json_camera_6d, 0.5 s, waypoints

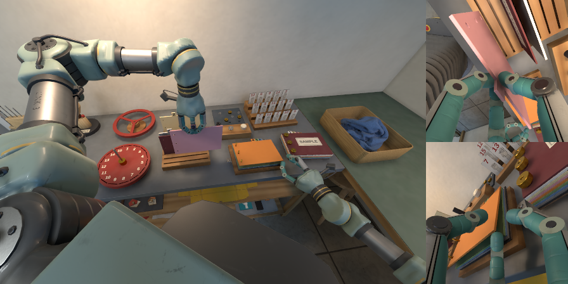R 315 77 681, -33 -60 73, 16 73 67, 28, tips 0 -21 146, 18 11 147, -20 12 146. L -68 -43 578, 0 66 75, -16 -74 65, 0, tips 0 10 146, 5 -4 145, -4 -4 146. Base. Head 28 48. Camera 623, 0 -66 -75
{"right": {"position": [0.315, 0.077, 0.681], "rotation": [0.929, -0.339, 0.150, 0.159, 0.729, 0.666], "gripper": 0.028, "thumb": [0.000, -0.021, 0.146], "index": [0.018, 0.011, 0.147], "middle": [-0.020, 0.012, 0.146]}, "left": {"position": [-0.068, -0.043, 0.578], "rotation": [-0.987, 0.122, -0.106, -0.161, -0.741, 0.652], "gripper": 0.000, "thumb": [0.000, 0.010, 0.146], "index": [0.005, -0.004, 0.145], "middle": [-0.004, -0.004, 0.146]}, "base": [0.000, 0.000, 0.000], "head": [0.483, 0.844]}

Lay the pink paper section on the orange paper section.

{"right": {"position": [0.295, 0.045, 0.630], "rotation": [0.908, -0.361, 0.212, -0.002, 0.502, 0.865], "gripper": 0.027, "thumb": [0.000, -0.021, 0.146], "index": [0.018, 0.011, 0.147], "middle": [-0.019, 0.011, 0.147]}, "left": {"position": [0.012, -0.090, 0.540], "rotation": [-0.971, 0.175, -0.164, -0.234, -0.536, 0.811], "gripper": 0.035, "thumb": [0.000, -0.017, 0.128], "index": [-0.026, 0.015, 0.116], "middle": [0.026, 0.015, 0.114]}, "base": [0.000, 0.000, 0.000], "head": [0.465, 0.846]}
